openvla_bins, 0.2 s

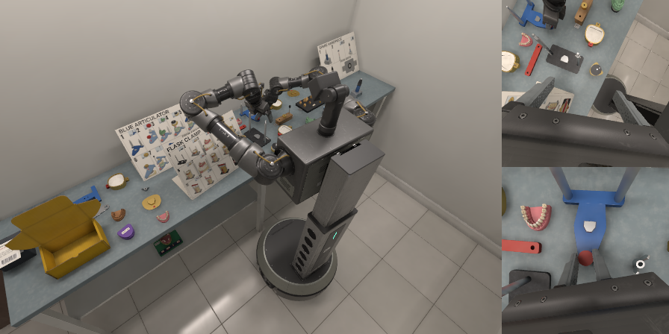R 45 -331 1694, -35 43 83, 53 -64 55, 26. L 52 -261 1299, 25 35 90, 79 46 -40, 110. Base. Camera 1102, 0 -65 -76

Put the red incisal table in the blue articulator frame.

128 129 129 128 128 128 0 128 128 128 128 128 128 255 128 128 128
